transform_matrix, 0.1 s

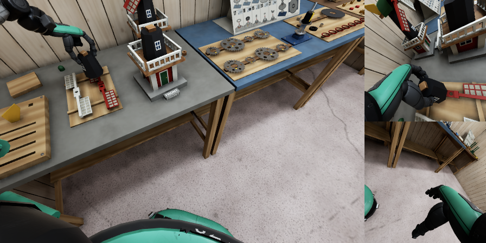R 115 -449 669, 1 1 -100, 100 0 1, 96, tips 15 -12 123, 21 106 124, 4 106 125, -13 107 122, -28 104 102. L 547 558 965, 0 0 -100, -97 23 0, 50, tips 15 -14 124, 24 -79 125, 6 -79 125, -10 -42 56, -22 -41 51. Base. Head 17 49. Camera 116 24 1313, 55 19 -81, 29 -96 -3
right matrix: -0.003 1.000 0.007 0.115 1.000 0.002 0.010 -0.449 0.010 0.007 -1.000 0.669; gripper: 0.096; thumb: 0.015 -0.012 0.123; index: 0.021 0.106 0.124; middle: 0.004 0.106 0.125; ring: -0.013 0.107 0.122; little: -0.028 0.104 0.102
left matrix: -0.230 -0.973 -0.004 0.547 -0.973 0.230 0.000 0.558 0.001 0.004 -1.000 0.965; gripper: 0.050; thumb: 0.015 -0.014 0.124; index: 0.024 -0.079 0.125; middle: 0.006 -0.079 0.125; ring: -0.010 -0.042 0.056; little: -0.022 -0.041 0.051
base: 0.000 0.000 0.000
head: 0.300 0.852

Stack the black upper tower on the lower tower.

right matrix: -0.003 1.000 0.008 0.115 1.000 0.003 0.010 -0.449 0.010 0.008 -1.000 0.669
left matrix: -0.221 -0.975 -0.004 0.546 -0.975 0.221 0.000 0.557 0.001 0.004 -1.000 0.979; gripper: 0.036; thumb: 0.016 -0.041 0.119; index: 0.023 -0.064 0.124; middle: 0.006 -0.066 0.122; ring: -0.010 -0.042 0.057; little: -0.021 -0.041 0.052
head: 0.298 0.850
